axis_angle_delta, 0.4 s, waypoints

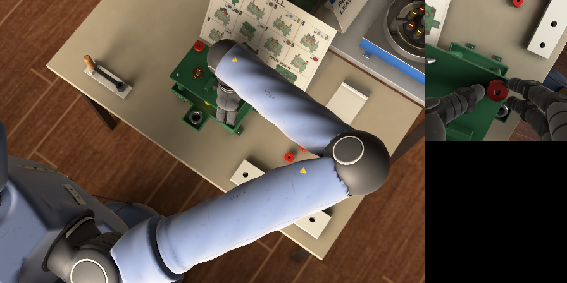R 624 -166 982, -1 1 -100, -93 -36 0, 33, tips 0 -28 177, 15 27 178, -15 27 178. Base. Camera 196 -504 2509, 19 20 -96, 59 -81 -5

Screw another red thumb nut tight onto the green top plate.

position: -0.2 0.0 0.0; rotation: 0.01 0.00 1.00 45.8; gripper: 3.2; thumb: 0.0 0.0 0.0; index: 0.0 0.0 0.0; middle: 0.0 0.0 0.0
base: 0.0 0.0 0.0
